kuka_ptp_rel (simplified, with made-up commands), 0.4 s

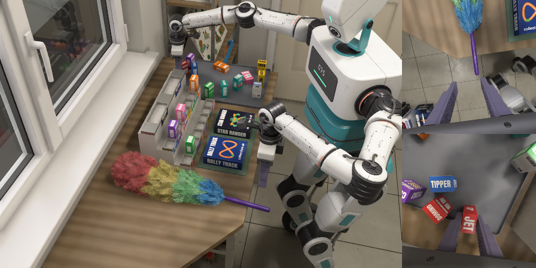R joints 89 50 -115 32 -68 76 -6, 530 -586 59, 0 0 -100, 25 97 0, 30. L joints 99 54 -89 117 98 -94 37, 397 222 197, 0 0 -100, -45 -89 0, 50. Torso joints 354. Base. Camera 784 1121 1255, -15 -72 -67, -98 21 -1

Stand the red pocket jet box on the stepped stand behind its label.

R: PTP_REL {A1 -0.04, A2 -0.03, A3 0.02, A4 -0.05, A5 0.03, A6 -0.01, A7 -0.02}
R: GRIP(24.7)
